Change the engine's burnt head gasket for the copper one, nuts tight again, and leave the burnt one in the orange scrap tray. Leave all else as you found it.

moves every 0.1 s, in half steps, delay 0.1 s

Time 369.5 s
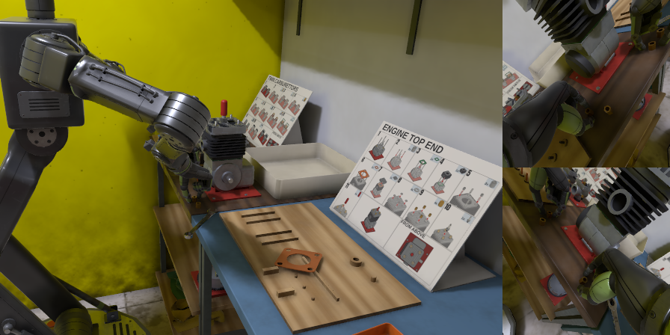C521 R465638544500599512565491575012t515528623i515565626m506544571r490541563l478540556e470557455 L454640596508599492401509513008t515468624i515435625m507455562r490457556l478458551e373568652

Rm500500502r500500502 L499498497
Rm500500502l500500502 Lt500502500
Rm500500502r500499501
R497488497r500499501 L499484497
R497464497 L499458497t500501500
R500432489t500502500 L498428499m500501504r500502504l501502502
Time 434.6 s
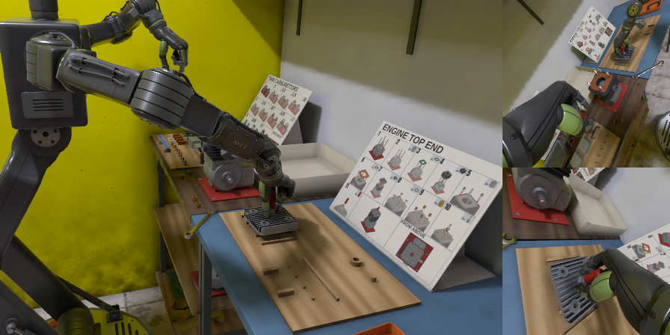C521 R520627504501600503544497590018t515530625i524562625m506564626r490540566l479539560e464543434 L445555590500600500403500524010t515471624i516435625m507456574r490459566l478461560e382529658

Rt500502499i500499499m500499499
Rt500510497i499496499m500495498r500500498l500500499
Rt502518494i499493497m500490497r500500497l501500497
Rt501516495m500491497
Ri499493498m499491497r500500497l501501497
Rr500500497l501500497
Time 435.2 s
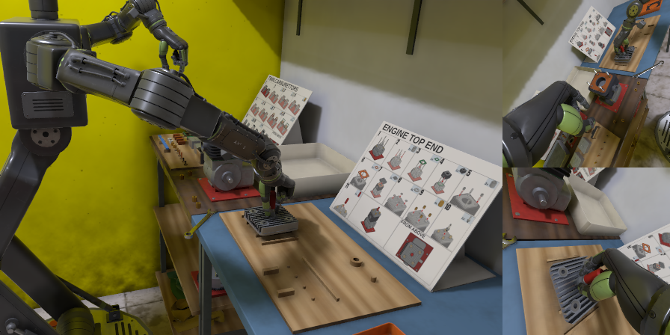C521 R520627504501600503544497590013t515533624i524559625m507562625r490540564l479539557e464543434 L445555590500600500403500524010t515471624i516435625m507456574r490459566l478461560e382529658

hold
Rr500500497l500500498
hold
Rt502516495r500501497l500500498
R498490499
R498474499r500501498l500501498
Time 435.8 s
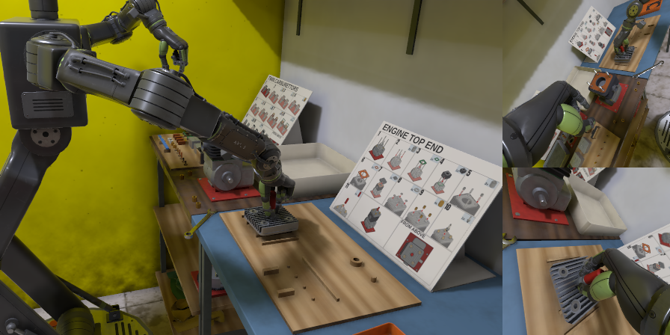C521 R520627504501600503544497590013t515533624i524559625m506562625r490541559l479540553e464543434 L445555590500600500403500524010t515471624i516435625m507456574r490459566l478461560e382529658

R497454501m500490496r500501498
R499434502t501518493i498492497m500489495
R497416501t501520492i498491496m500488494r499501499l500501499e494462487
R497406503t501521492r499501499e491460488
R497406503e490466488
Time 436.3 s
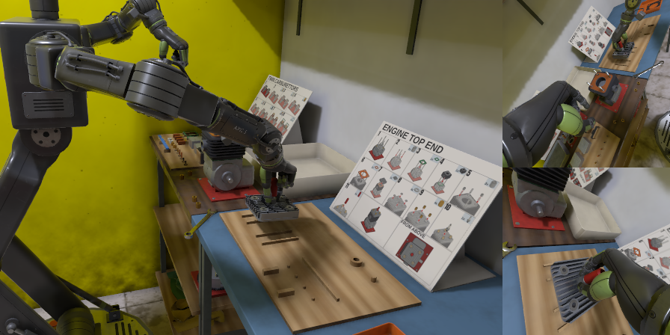C521 R520612504501600503544496590012t516533624i524559625m506562625r490542556l478541551e461535430 L445555590500600500403500524010t515471624i516435625m507456574r490459566l478461560e382528658

R497408501r500501499e491470490
R497406501e492470493
R497406503e493472495
R496408505e494472498
R492408510e497474501
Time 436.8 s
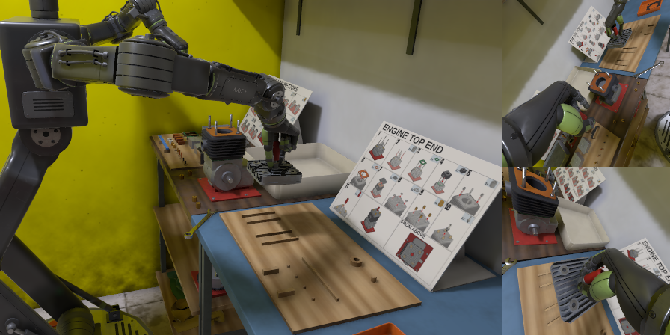C521 R520588504501600503544497590012t516533624i524559625m506562625r490543556l478541551e458527427 L445555590500600500403500524010t515471624i516435625m507456574r490459566l478461560e382529658

R486412520e500468506
R479420533e504468512
R474430548
R466444562498502499500
R461462571
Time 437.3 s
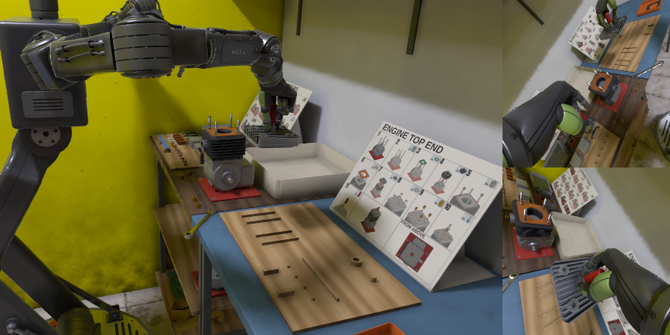C521 R515568513501600503544497590012t516533624i524559625m506562625r490543556l478541551e459519430 L445555589500600500403500524010t515471624i516435625m507456574r490459566l478461560e382528658

R458476574500502500500e518472537
R457486576e520474539
R457492576e521472546
R456496578502502501500e522472551
R457496576e520474554
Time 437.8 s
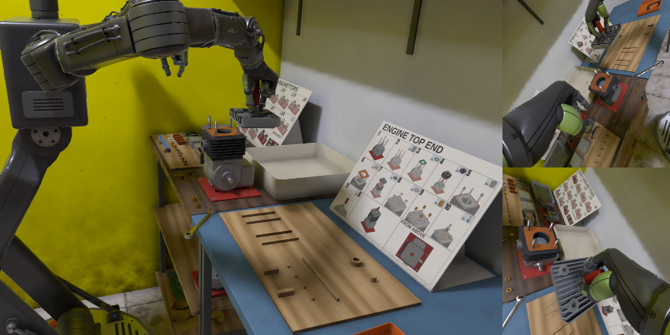C521 R504565533501600502546498589012t516533624i524559625m506562625r490543556l478541551e465511442 L445555590500600500403500524010t515471624i516435625m507456574r490459566l478461560e382528658

R457496576e519474558
R457496576501502498500
R455496575
R455496575500502500500
R458496574e511478574
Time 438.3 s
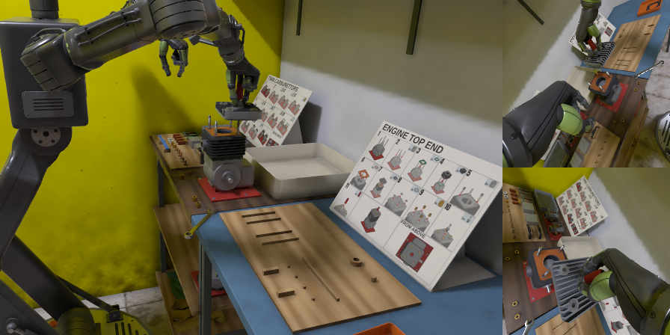C521 R492566554501600502547498588012t516533624i524559625m506562625r490543556l478541551e469505459 L445555590500600500403500524010t515471624i516435625m507456574r490459566l478461560e382528658

R459496572500502500500e507478575
R465502560e504488563
R478512537t500521492i498492497m500488494e506500543
R488514515e505506521
Re503504510
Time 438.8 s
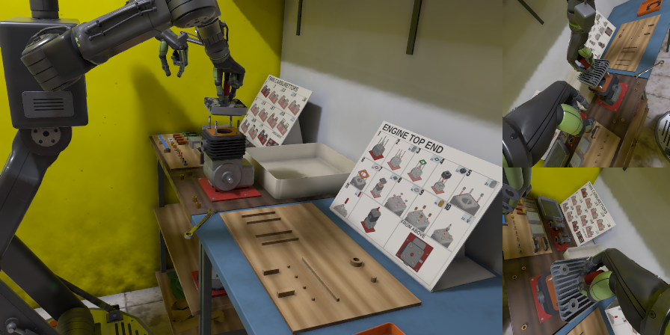C521 R484569570500600501548499588012t516533624i523559625m507562625r490543556l478541551e471502473 L445555590500600499403500524010t515471624i516435625m507456574r490459566l478461560e382528658

hold
hold
hold
hold
hold
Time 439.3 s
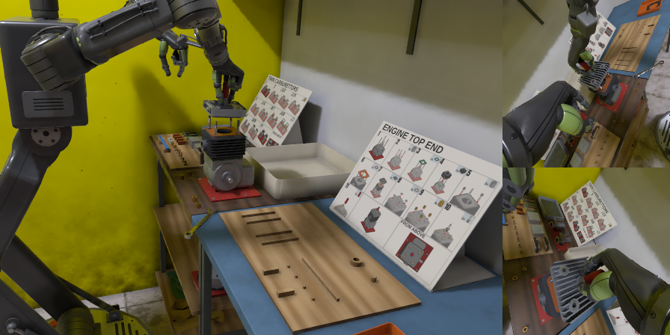C521 R484569570500600502548498588012t516533624i523559625m507562625r490543556l478541551e471502473 L445555590500600500403500524010t515471624i516435625m507456574r490459566l478461560e382528658

R500494496
hold
hold
hold
R497494497
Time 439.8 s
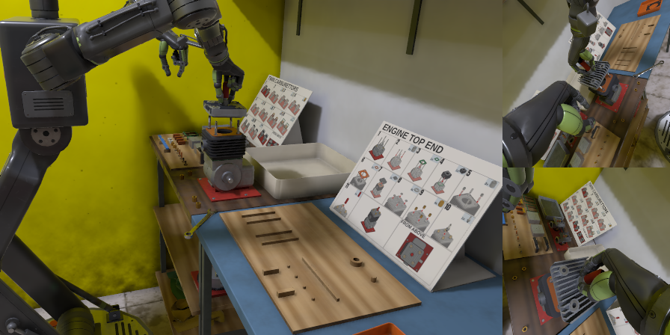C521 R484569570500600502548498588012t516533624i523559625m507562625r490543556l478541551e471502473 L445555590500600499403500524010t515471624i516435625m507456574r490459566l478461560e382528658

R495496496501498496500
R492502497501492492500
R491504497501490492500
hold
hold
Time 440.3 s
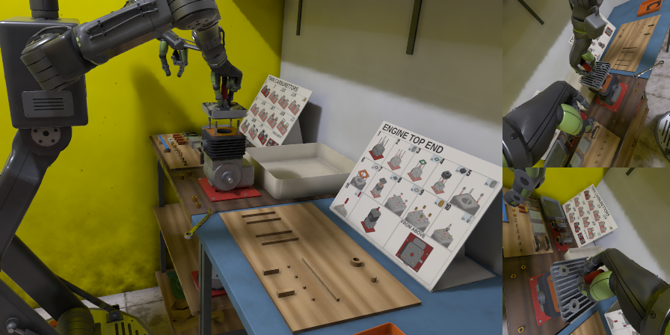C521 R483571570505600502543496590012t516533624i523559625m507562625r490543556l478541551e471503472 L445555590500600499403500524010t515471624i516435625m507456574r490459566l478461560e382528658

R499492497501500498500
hold
hold
hold
Rt500521492i499492498m499487494
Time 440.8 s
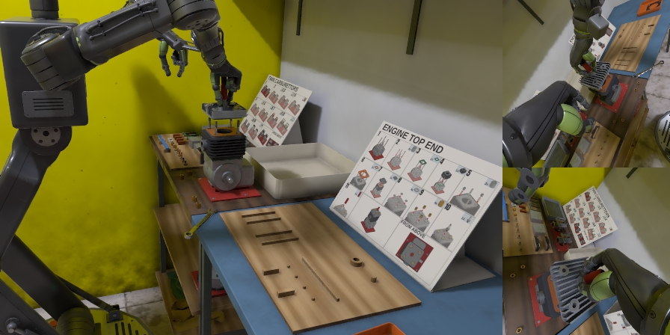C521 R483571570505600503543495590012t516533624i523559625m507562625r490543556l478541551e471503472 L445555590500600499403500524010t515471624i516435625m507456574r490459566l478461560e382528658

hold
hold
hold
hold
R497496497
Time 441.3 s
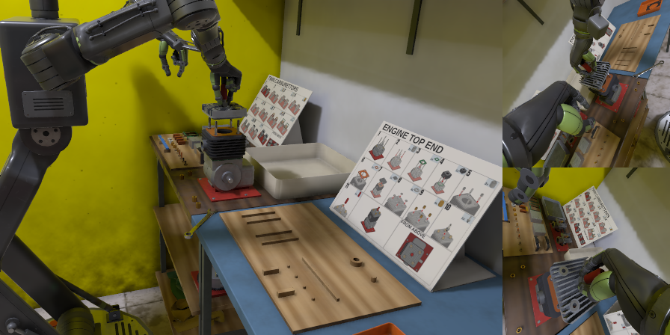C521 R483571570505600503543495590012t516533624i524559625m507562625r490543556l478541551e471503472 L445555590500600499403500524010t515471624i516435625m507456574r490459566l478461560e382528658

R498502499502500501500
R498508499
R499512497
R499518497
R497522497
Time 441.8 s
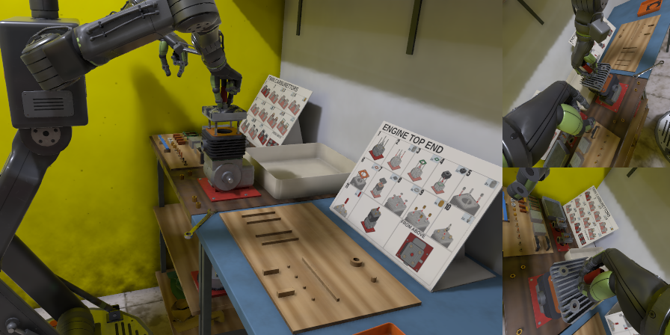C521 R483574570505600503543495590012t516533624i524559625m507562625r490543556l478541551e472505473 L445555590500600499403500524010t515471624i516435625m507456574r490459566l478461560e382528658

R497522497e504510508
R496516499e504508508
R496510499e504510506
R499508497e503508503
R499510497e503508503
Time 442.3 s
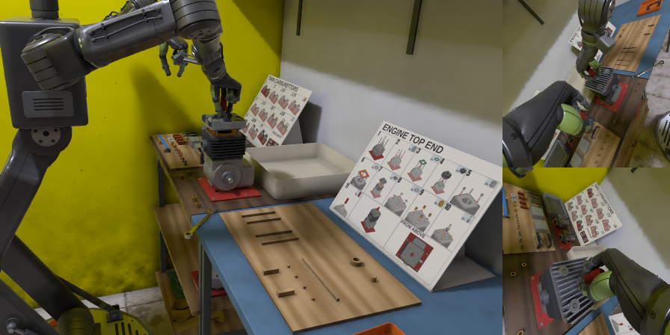C521 R483580570505600503543495590012t516533624i524559625m507562625r490543556l478541551e473508474 L445555590500600499403500524010t515471624i516435625m507456574r490459566l478461560e382528658

R497510497e502508505
R497508497e503508503
R497502497e501504503
Re500502504
hold
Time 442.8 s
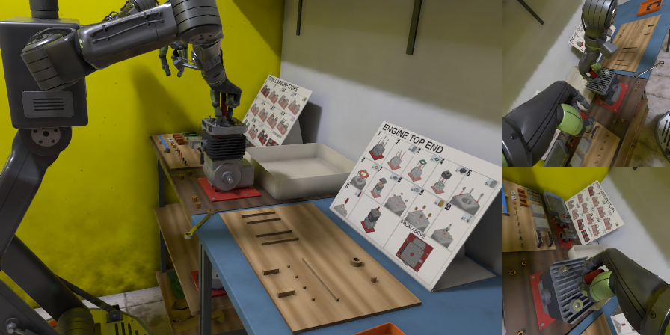C521 R483583570505600503543495590012t515533624i524559625m507562625r490543556l478541551e474509474 L445555590500600500403500524010t515471624i516435625m507456574r490459566l478461560e382528658

R499498497
hold
R499494497
R499490497
R498486499
R498484499
R497484497t501521492m499486493
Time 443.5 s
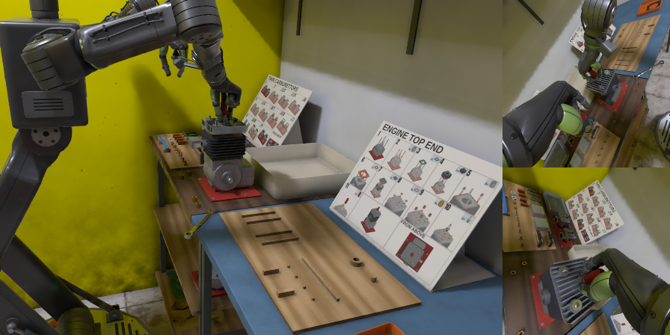C521 R483582570505600503543495590012t515533624i524559625m507562625r490543556l478541551e474509474 L445555590500600499403500524010t515471624i516435625m507456574r490459566l478461560e382528658

R497486497
R499488497
R499488497
hold
hold
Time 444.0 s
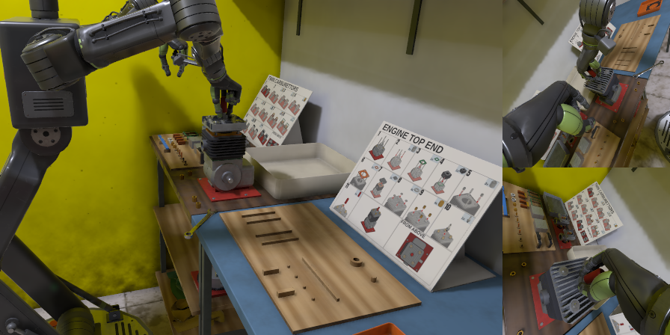C521 R483580570505600503543495590012t516533624i524559625m507562625r490543556l478541551e473508474 L445555590500600499403500524010t515471624i516435625m507456574r490459566l478461560e382528658

hold
R499498497
R497500497
R497504497
R496506499e502504507
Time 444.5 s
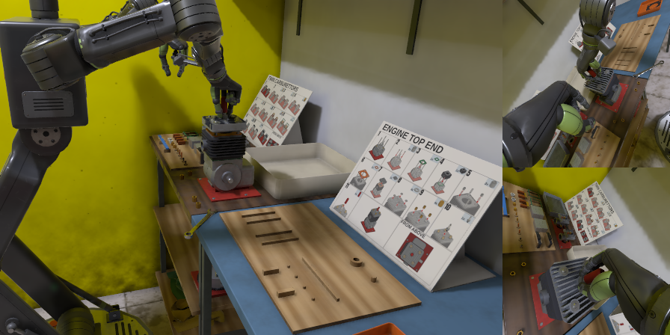C521 R483581570505600503543495590012t516533624i524559625m507562625r490543556l478541551e473509474 L445555590500600499403500524010t515471624i516435625m507456574r490459566l478461560e382528658

R498506499e502504507
R499504497502500501500e500504504
R497500497
hold
hold
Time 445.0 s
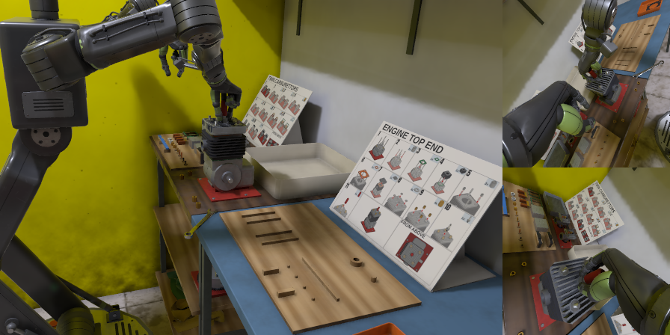C521 R483583570504600504543494590012t516533624i524559625m507562625r490543556l478541551e474509474 L445555590500600500403500524010t515471624i516435625m507456574r490459566l478461560e382529658

hold
R497502497t501511497i499496499m499493497
Rt500501500i500500501m500499500
Rt500498500i500502500m500502500
Rt500496500i500504500m501504500
Rt500489500i500512499m500510499r500499502l500499501
R499500497t500486500i500514499m500512499r500498506l501497503
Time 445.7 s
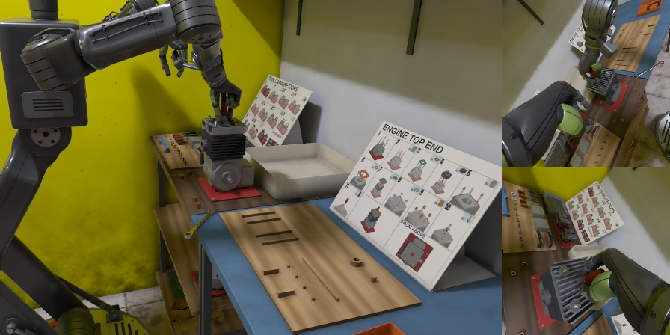C521 R483583570504600504543494590021t515530624i524564625m507568625r490543556l478541551e474509474 L445555590500600499403500524010t515471624i516435625m507456574r490459566l478461560e382529658

Rt500485500i500510500m499506500r500499504l501498505
Rt500488500i500504500r500497504
Rr500499505l500500502
Ri500499500m500499500l500501503
Rr500501504
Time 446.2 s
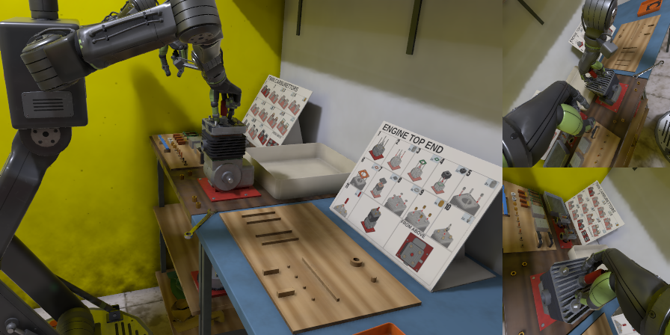C521 R483583570504600504543495590043t515516624i524574625m506574625r490540564l478539556e474509474 L445555590500600499403500524010t515471624i516435625m507456574r490459566l478461560e382529658

Rt499499500l500500503
Rt499500501
hold
Rt499501501
R499488497t500502500
R501462498l501500500
R499436497t500503500
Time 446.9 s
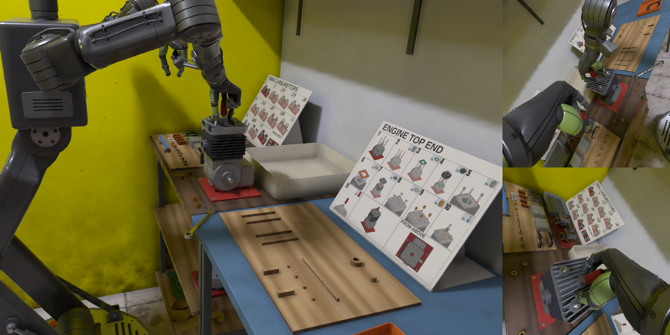C521 R483581570504600504543495590041t515517625i524573625m506573625r490540566l478539559e473507474 L445555590500600499403500524010t515471624i516435625m507456574r490459566l478461560e382529658

R497424497
R497426497e484464492
R499434497e485468494
R499454497
R499480497
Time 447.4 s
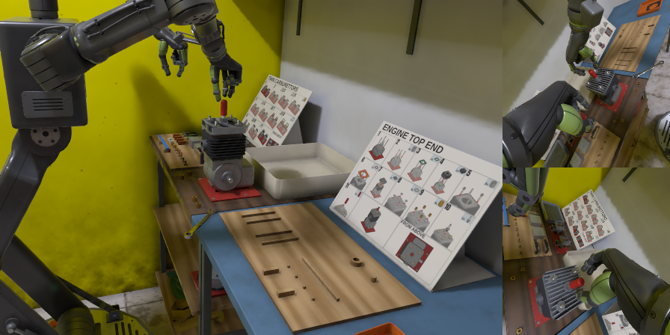C521 R483563570505600504543494590038t515520625i524573625m506573625r490540566l479539559e469499471 L445555590500600499403500524010t515471624i516435625m507456574r490459566l478461560e382528658

hold
hold
R498498499
Rt500499500i499502501m500499500
Rt500493501i498510502m499492496
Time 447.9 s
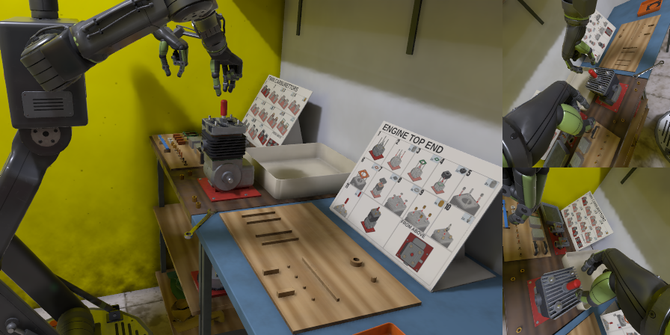C521 R483562570505600504543495590038t515520625i524573625m506573625r490540566l479539559e469499471 L445555590500600499403500524010t515471624i516435625m507456574r490459566l478461560e382528658

Rt500481501i495521501m499478479
Rt500473499i495527498m500472461
Rt500475497i494522496m501481457
hold
Ri497504499
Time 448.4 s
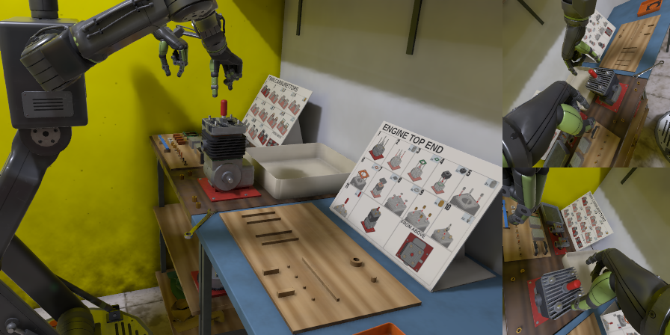C521 R483562570505600504543495590067t515492624i517604624m506544581r490540566l479539559e469499471 L445555590500600500403500524010t515471624i516435625m507456574r490459566l478461560e382528658

Rm500500496
hold
hold
R490498469502508501500t500517502i500489502 L500520496498498499500
R482498440505516504500 L505542493497496497500
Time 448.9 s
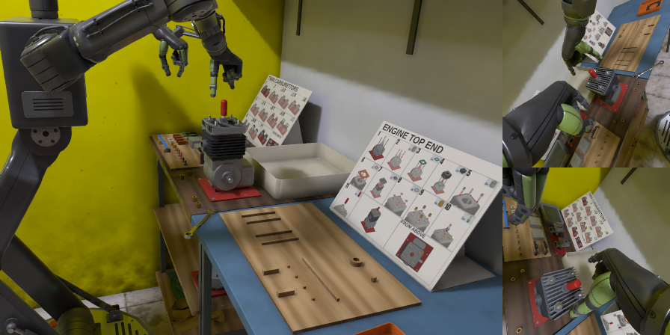C521 R483562570504600504544494590071t515488623i515605624m506544574r490540566l479539559e469499469 L445555590500600499403500524010t515471624i516435625m507456574r490459566l478461560e381529658

R474498414509524505500t500515501i500486501 L506562489496494494500
R468502401509526505500t500510500i500489500e472502407 L509576488495492496500
R466520400508524507500t500511500i500490500e474516409 L509582488495492496500
R467542411506520507500t500513500i500489500 L510584489494492493500
R472568432503512503500t500511500i500489500 L509586493494492493500
